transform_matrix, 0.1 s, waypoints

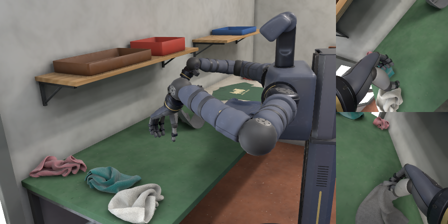R 555 -228 151, 0 0 -100, 87 49 0, 0, tips 15 39 124, 22 52 126, 5 50 126, -13 47 121, -28 49 109. L 459 289 193, 0 0 -100, -82 58 0, 52, tips 15 -13 124, 21 -80 125, 4 -80 125, -13 -81 122, -27 -83 109. Base. Camera 149 1322 647, 27 -91 -32, -96 -26 -5
right matrix: -0.490 0.872 -0.002 0.555 0.872 0.490 0.000 -0.228 0.001 -0.002 -1.000 0.151; gripper: 0.000; thumb: 0.015 0.039 0.124; index: 0.022 0.052 0.126; middle: 0.005 0.050 0.126; ring: -0.013 0.047 0.121; little: -0.028 0.049 0.109
left matrix: -0.578 -0.816 0.002 0.459 -0.816 0.578 -0.001 0.289 0.000 -0.002 -1.000 0.193; gripper: 0.052; thumb: 0.015 -0.013 0.124; index: 0.021 -0.080 0.125; middle: 0.004 -0.080 0.125; ring: -0.013 -0.081 0.122; little: -0.027 -0.083 0.109
base: 0.000 0.000 0.000

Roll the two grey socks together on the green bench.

right matrix: -0.406 0.914 -0.003 0.550 0.914 0.406 0.000 -0.180 0.001 -0.002 -1.000 0.187; thumb: 0.021 0.081 0.098; index: 0.018 0.024 0.111; middle: 0.005 0.036 0.118
left matrix: -0.573 -0.820 0.007 0.459 -0.820 0.573 0.006 0.288 -0.009 -0.002 -1.000 0.193; gripper: 0.051; thumb: 0.015 -0.014 0.124; middle: 0.004 -0.079 0.125
